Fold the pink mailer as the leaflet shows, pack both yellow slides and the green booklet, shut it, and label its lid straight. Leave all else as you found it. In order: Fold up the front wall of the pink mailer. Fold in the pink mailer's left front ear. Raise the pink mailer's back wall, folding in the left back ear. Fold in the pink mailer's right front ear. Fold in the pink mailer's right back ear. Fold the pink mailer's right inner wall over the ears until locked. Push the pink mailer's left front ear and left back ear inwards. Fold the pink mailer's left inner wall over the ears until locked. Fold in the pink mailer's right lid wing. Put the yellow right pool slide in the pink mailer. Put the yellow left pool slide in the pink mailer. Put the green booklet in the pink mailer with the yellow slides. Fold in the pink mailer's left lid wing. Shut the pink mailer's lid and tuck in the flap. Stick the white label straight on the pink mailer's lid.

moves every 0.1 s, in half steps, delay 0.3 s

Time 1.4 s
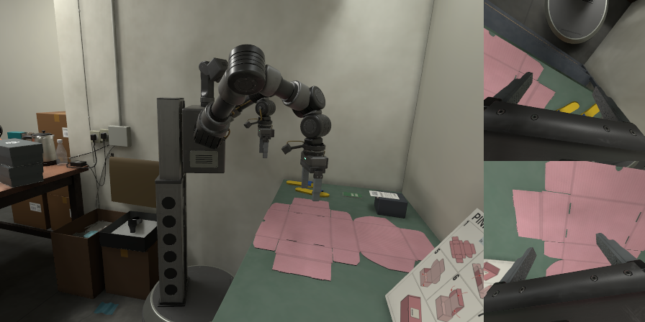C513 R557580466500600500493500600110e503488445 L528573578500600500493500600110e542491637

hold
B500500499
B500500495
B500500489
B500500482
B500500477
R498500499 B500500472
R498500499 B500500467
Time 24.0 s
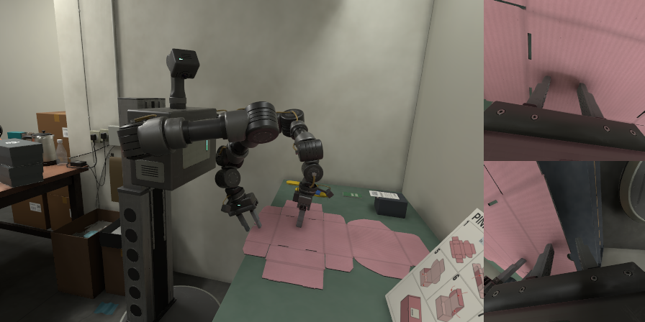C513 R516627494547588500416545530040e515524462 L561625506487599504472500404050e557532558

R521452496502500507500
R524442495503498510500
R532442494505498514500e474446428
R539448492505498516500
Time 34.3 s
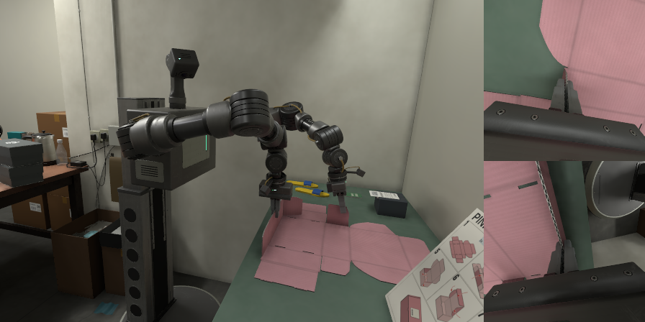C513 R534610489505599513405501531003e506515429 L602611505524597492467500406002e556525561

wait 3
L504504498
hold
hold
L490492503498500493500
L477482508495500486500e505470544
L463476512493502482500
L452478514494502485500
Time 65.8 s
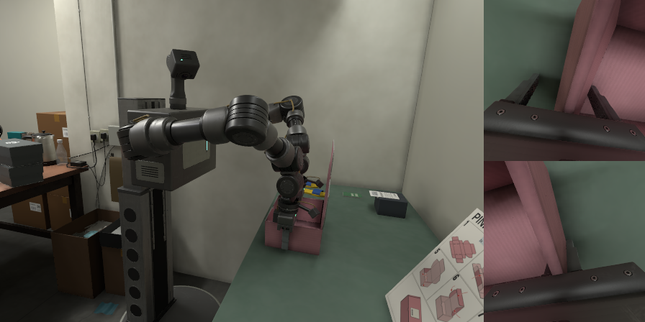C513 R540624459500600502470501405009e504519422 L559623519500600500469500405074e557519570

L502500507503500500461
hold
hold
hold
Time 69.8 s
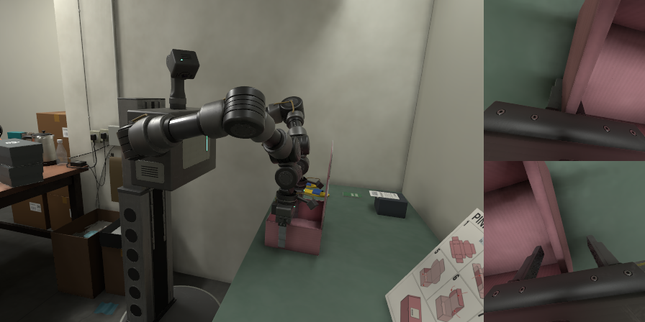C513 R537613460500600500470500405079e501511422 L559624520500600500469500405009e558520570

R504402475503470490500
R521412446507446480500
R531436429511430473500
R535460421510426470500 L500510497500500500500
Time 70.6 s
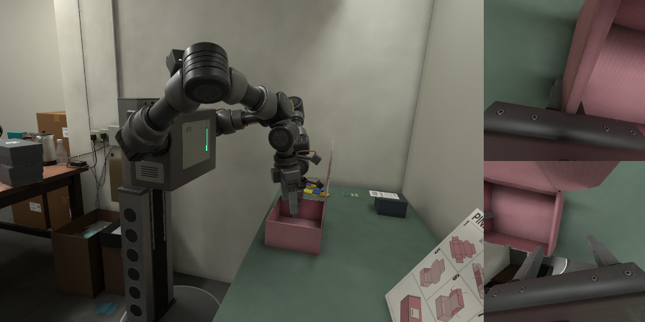C513 R540584447517598510518507402079e481493408 L559624520500600500469500405009e558520570

R567474435493424470500
R569474439491426468500e502524487 L498510499
R573476440493428470500e514526495
R578480444495438474500
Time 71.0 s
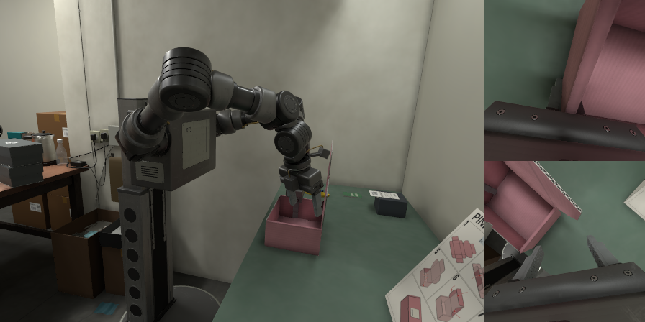C513 R551579432528593524569498428079e472498396 L559624520500600500469500405009e558520570

R594490458500462483500
R601496479504484491500
R575502514506496495500
R539502545507500498500
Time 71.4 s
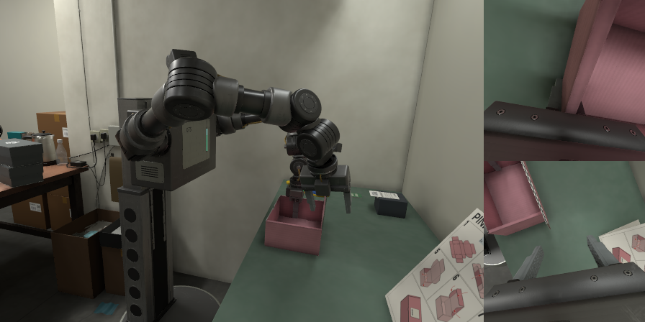C513 R565575421532588534590482460079e478503398 L559624520500600500469500405009e558520570

R511502561507502498500
R501500561508502496500
R476502555514500495500
R451504545522500494500
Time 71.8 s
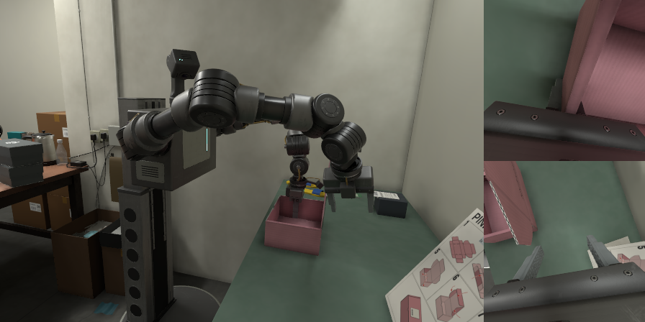C513 R575575425533586538590482461079e486506404 L559624520500600500469500405009e558520570

R436504545529498495500
R441504551534494495500
R458504566536490499500
R479506577534490501500
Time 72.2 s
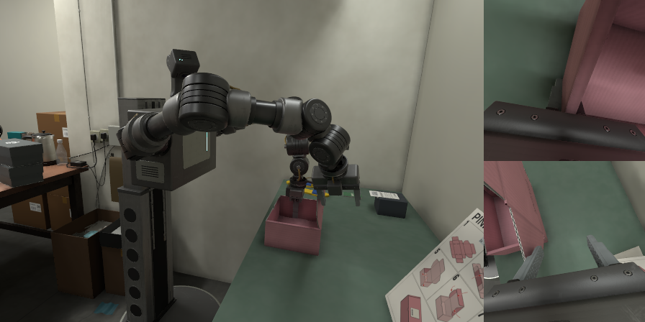C513 R568575436537579549589484458079e478510395 L559624519500600500469500405009e558520570

R503506582530488503500
R521508581524488505500
R539508575517486508500
R549506562510488510500
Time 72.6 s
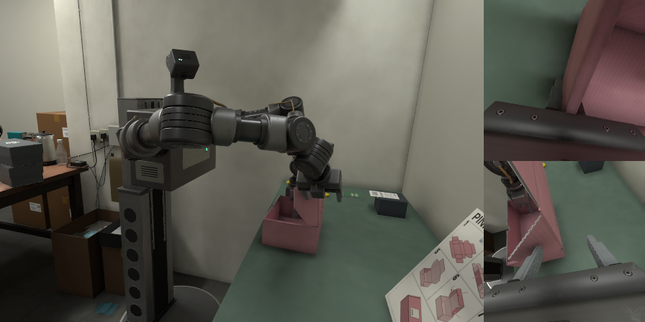C513 R562576448534568565592491461079e474517389 L559624519500600499468499405009e558520571

R537504538505492506500
hold
hold
hold
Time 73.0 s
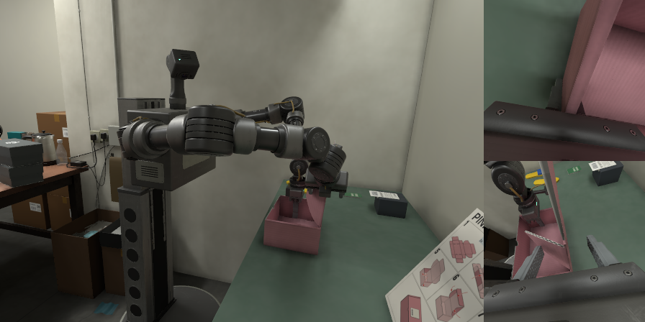C513 R570577461524562575595500469079e487523398 L559624519500600499469499405009e558520571

hold
R502500501500500500460
R499500502500496500460
R493500502500492500460
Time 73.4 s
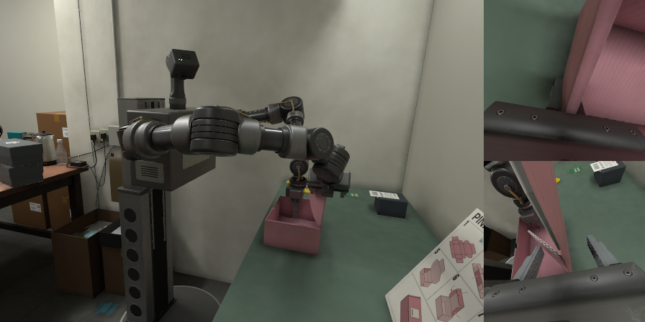C513 R570577461524562575595500470079e487523398 L559624519500600500469500405009e558520571

R489502502500490500460
R489502502500490500460
R494502501500494500460
hold
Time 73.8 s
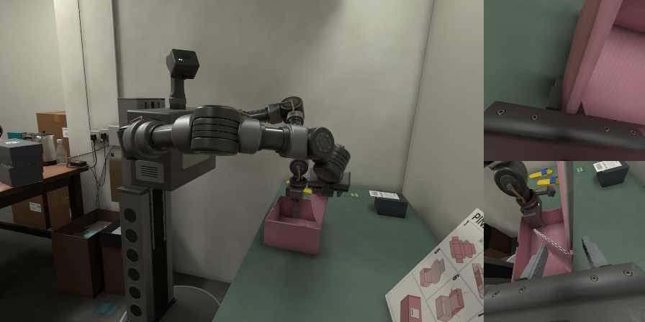C513 R569577462521562576597500474048e487523399 L559624519500600500469500405009e558520570

hold
R501502498499500502497
hold
hold
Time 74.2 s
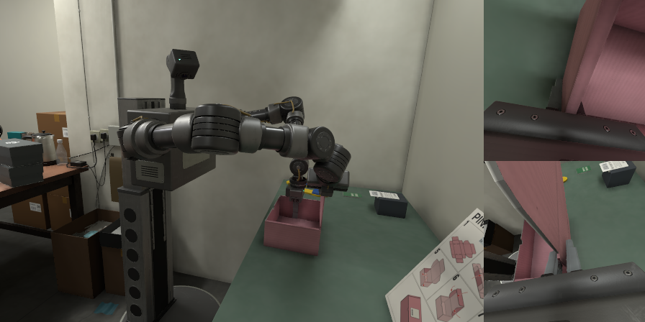C513 R568577462519562577597500477008e488522399 L559624519500600500469500405009e558520570

L500500500500500500500
hold
hold
hold
L503500500500500500540
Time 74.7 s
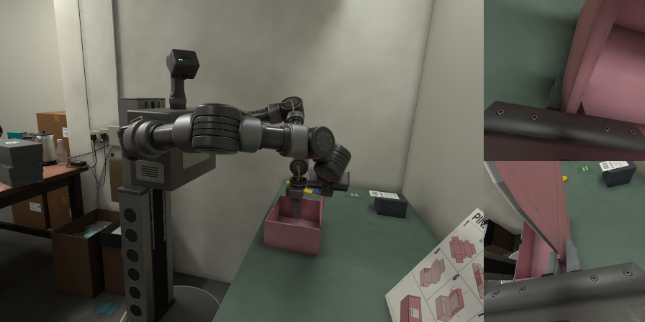C513 R568577462518562576597500477008e488522399 L559624519500600500469500405009e558520570

L503502500500500500540
L500502500500500500540
R500502500500500500500 L500502500500500500536
hold
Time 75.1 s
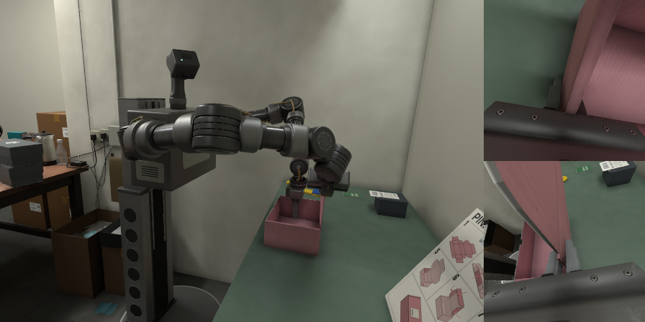C513 R568577462518562576597500476008e488522399 L559624519500600500469500405028e558520571

hold
hold
hold
hold
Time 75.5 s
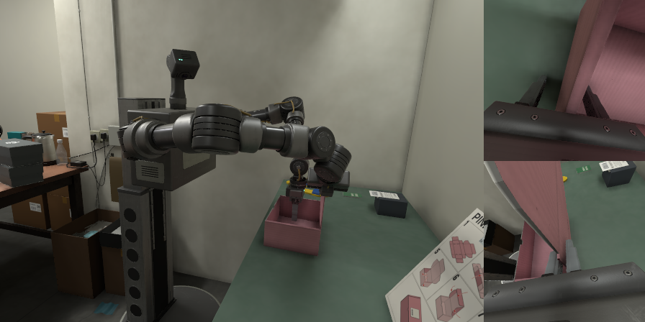C513 R568577462518562576597500476008e488522399 L559624519500600500469500405064e558520571

hold
L496488502502500501500
L489458504
L484426505
L482406507
L481400506
L481398506e473424522
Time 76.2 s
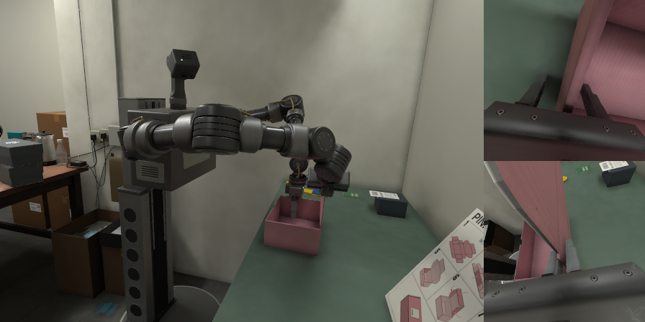C513 R568577462518562577597500476008e488522399 L558617520500600500469500405064e557515572

L493412520501492498500
L521442551503476492500
L549474585505460486500
L568492606508450483500
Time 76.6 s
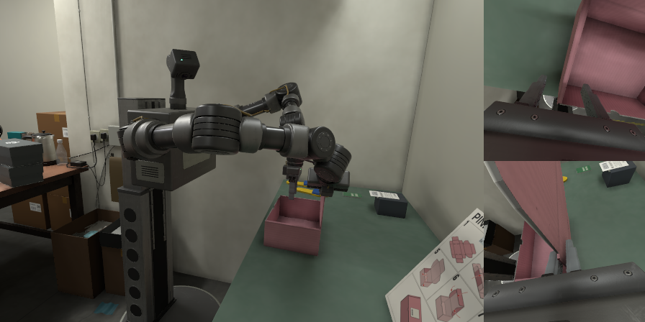C513 R568577462518562577597500476008e488522399 L554600521500600500469500405064e553504576

L576498612507446480500e497496568
L577500614508444479500e494496561
L576500615508442479500e494500558
L576500615508444479500
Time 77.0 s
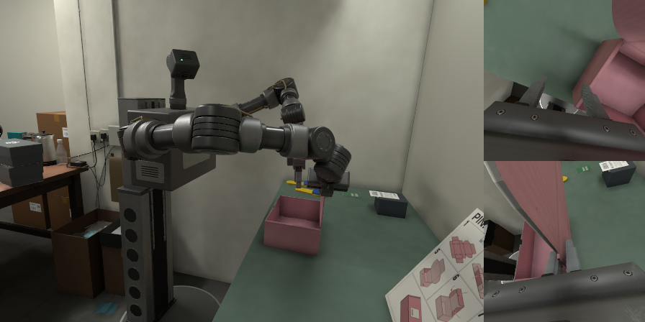C513 R568577462518562577597500476008e488522399 L566594540510599505500505400064e551499591

L579500615508444479500
L577500614508444479500
L576500615508444479500
L576500615508444479500e499514532
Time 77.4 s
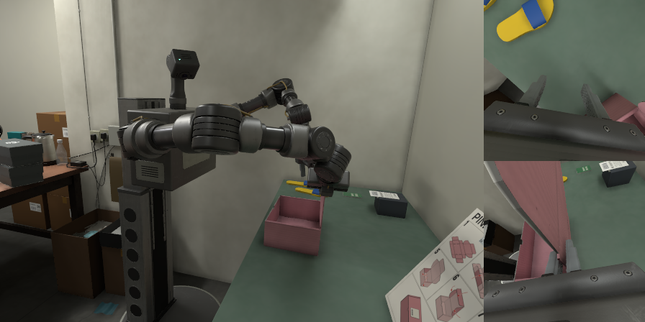C513 R568577462519562577597500476008e488522399 L579594559519597514534507406064e551499600

L574506608508446479500e502516521
L566516595507452480500e508524509
L550538573506464485500
L528570539504480491500
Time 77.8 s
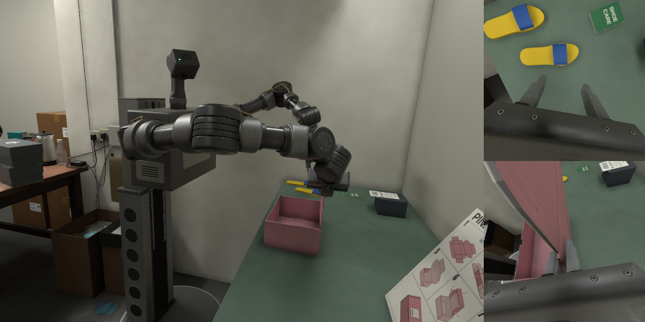C513 R568577462518562577597500476008e488522399 L596595584524593529571504429064e551503609

L510580513
L501556498
hold
hold
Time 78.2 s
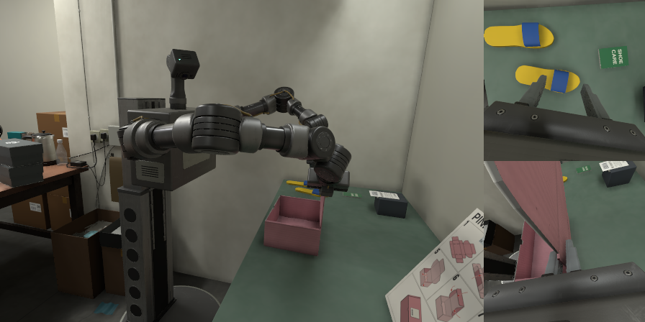C513 R568577462518562577597500476008e488522399 L603606594525590536582500442064e554511609

hold
L500524503500496500500
L501548506499492502500
L499558504e514550498
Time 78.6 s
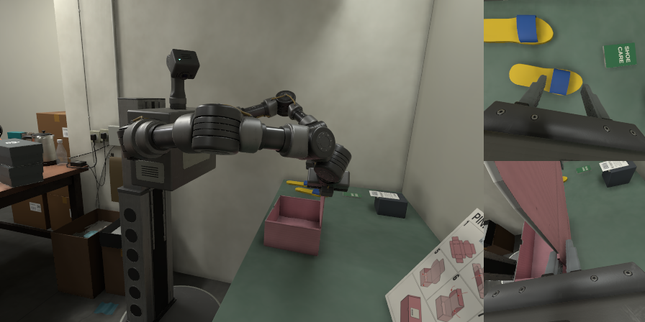C513 R568577462518562577597500476008e488522399 L603608593525590536581500442064e555513609

L502546501500496500500e509542504
L499538502e507532500
L500534500
L500524500
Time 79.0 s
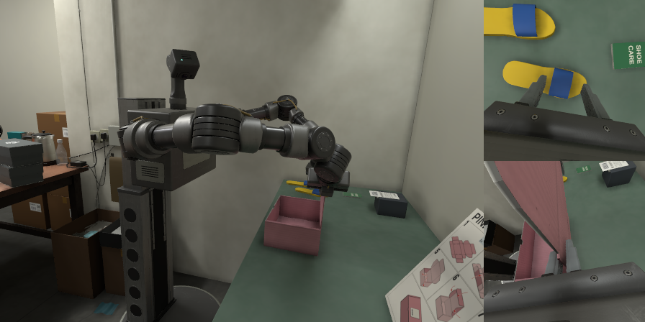C513 R568577462518562577597500476008e488522399 L603617594523590536584501445064e557521608

hold
hold
hold
hold
